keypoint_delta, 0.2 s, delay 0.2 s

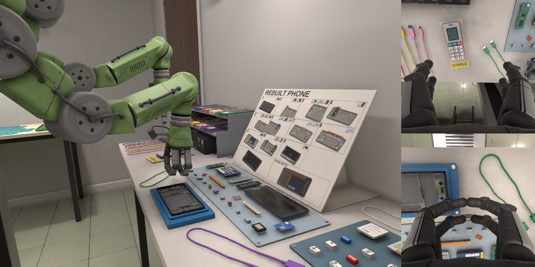R -88 267 738, -16 99 1, -37 -7 93, 0, tips 18 -8 130, 18 5 130, -18 12 132, -18 -12 132. L -145 130 997, 0 100 0, 36 0 -93, 126, tips 18 74 147, 18 -74 147, -18 -74 147, -18 74 147. Base. Camera 303, -1 19 98, 100 5 0

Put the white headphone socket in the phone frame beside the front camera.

R461499432498501515498498515t500501500i500498499m500495497r500505498 L500500500501500500501500500 B500500500
